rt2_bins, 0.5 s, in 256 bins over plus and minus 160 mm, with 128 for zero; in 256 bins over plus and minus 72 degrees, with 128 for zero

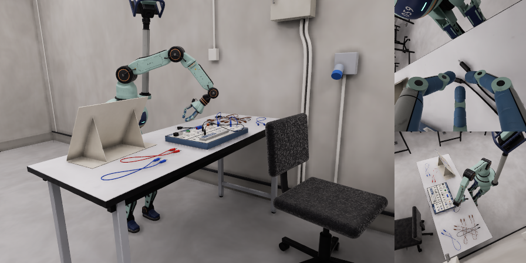R 332 187 817, -56 -50 -66, 50 44 -75, 19, tips 0 -17 147, 15 9 146, -16 9 147. Base. Camera 1603 -1239 1174, -62 75 -23, 78 63 -3

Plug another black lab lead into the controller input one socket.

0 114 117 101 128 128 129 222 128 128 128 128 128 128 128 128 128 128 128 128
